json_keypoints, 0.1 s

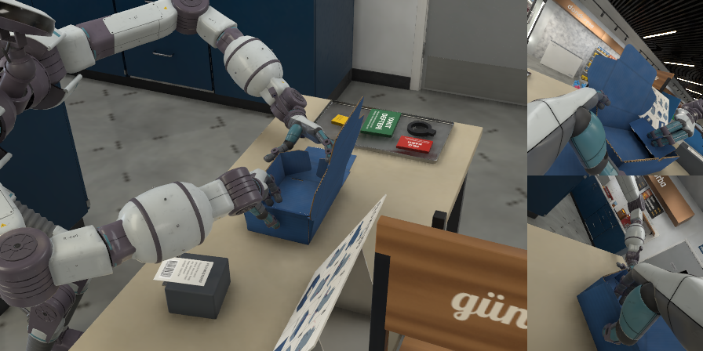R 818 -84 68, 38 31 -87, -28 94 22, 51, tips 22 19 153, 30 91 155, 6 91 155. L 845 126 73, -16 -92 -35, -95 24 -20, 119, tips 21 35 139, 30 -150 140, 8 -152 141. Base. Camera 1119 -1366 1084, -20 80 -57, 98 21 -4
{"right": {"points": [773.2, -121.9, 172.5, 828.1, -117.8, 60.1, 808.3, -50.9, 75.5], "thumb": [21.9, 19.5, 153.4], "index": [30.0, 91.3, 155.0], "middle": [5.6, 91.4, 154.7]}, "left": {"points": [864.1, 236.2, 115.0, 779.1, 142.3, 58.6, 910.9, 108.7, 87.1], "thumb": [21.0, 34.9, 139.4], "index": [29.8, -149.5, 140.3], "middle": [7.9, -151.5, 140.6]}, "base": [0.0, 0.0, 0.000]}

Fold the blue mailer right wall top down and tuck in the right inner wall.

{"right": {"points": [773.5, -121.8, 172.1, 828.1, -116.8, 59.9, 808.7, -51.8, 74.8], "thumb": [21.3, 20.7, 153.2], "index": [29.8, 89.4, 154.7], "middle": [5.6, 91.4, 154.8]}, "left": {"points": [864.8, 236.4, 111.1, 779.2, 142.0, 56.3, 911.6, 109.0, 82.6], "thumb": [21.0, 29.9, 142.4], "index": [29.8, -144.1, 144.8], "middle": [5.4, -145.0, 145.1]}, "base": [0.0, 0.1, 0.000]}
